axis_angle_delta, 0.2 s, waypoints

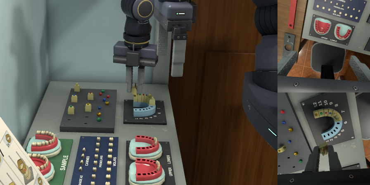R 463 -185 94, 0 1 -100, -92 39 0, 17. L 451 96 275, 0 0 -100, 0 -100 0, 110. Base. Camera 686 934 580, -19 -90 -40, -98 19 4

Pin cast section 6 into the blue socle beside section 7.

right position: -4.0 -1.4 -0.9; rotation: -0.09 0.11 -0.99 4.0; gripper: 1.4
left position: 0.0 0.0 0.0; rotation: -0.02 -0.99 0.10 0.1
base: 0.0 0.0 0.0
